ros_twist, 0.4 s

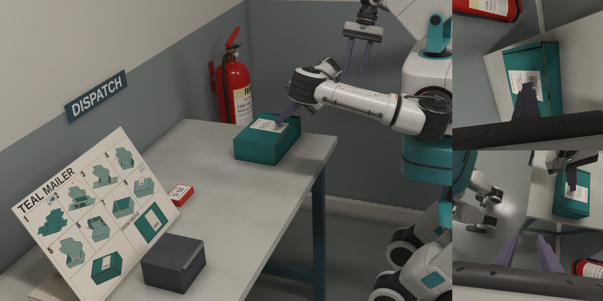R 370 -262 992, 13 42 -90, 99 1 14, 44. L 550 -14 901, 67 -2 -74, -74 2 -67, 0. Base. Camera -100 1562 1698, 43 -78 -47, -90 -44 -9

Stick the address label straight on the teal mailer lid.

right_twist: {linear: {x: 0.000, y: 0.000, z: 0.000}, angular: {x: 0.00, y: 0.00, z: 0.00}}
right_gripper: {position: 0.044}
left_twist: {linear: {x: 0.066, y: -0.002, z: -0.035}, angular: {x: 0.00, y: 0.00, z: 0.00}}
left_gripper: {position: 0.000}
cmd_vel: {linear: {x: 0.000, y: 0.000}, angular: {z: 0.000}}
